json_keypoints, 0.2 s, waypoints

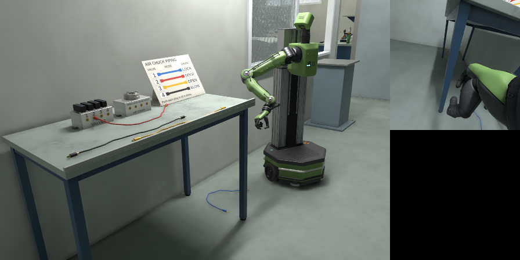R 324 -530 612, 36 -6 -93, 7 -99 10, 15, tips 18 26 106, 17 68 107, 6 43 74, -10 40 66. Base. Camera 2125 -1669 1343, -89 32 -32, 35 94 -4
{"arm": {"points": [280.5, -522.6, 723.8, 322.7, -513.1, 610.5, 325.1, -547.5, 613.8], "thumb": [17.6, 25.9, 106.1], "index": [17.2, 67.7, 107.4], "middle": [5.9, 43.3, 74.4], "ring": [-9.8, 40.3, 65.6]}, "base": [0.0, 0.0, 0.000]}

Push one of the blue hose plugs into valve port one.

{"arm": {"points": [280.1, -522.3, 699.4, 322.7, -513.4, 586.3, 325.1, -547.6, 589.7], "thumb": [17.4, 25.7, 105.8], "index": [17.4, 67.6, 107.3], "middle": [5.8, 43.7, 74.5], "ring": [-9.8, 40.3, 65.7]}}
